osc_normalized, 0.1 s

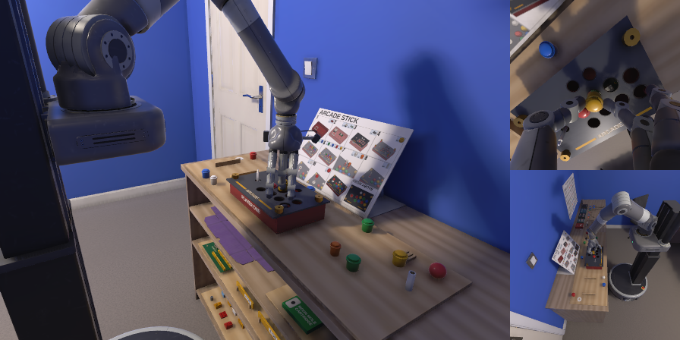R 529 1 107, 0 0 -100, -67 -74 1, 28, tips 0 -28 176, 30 95 176, 0 23 178, -30 99 175. Base. Camera -5 -688 477, 49 79 -36, 85 -53 1

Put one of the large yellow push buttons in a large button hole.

[0.001, -0.001, -0.022, 0.000, 0.000, 0.000, 0.83, 0.000, 0.000, 0.000, 0.000, 0.000, 0.000, 0.000, 0.000, 0.000, 0.000, 0.000, 0.000, 0.000, 0.000, 0.000]
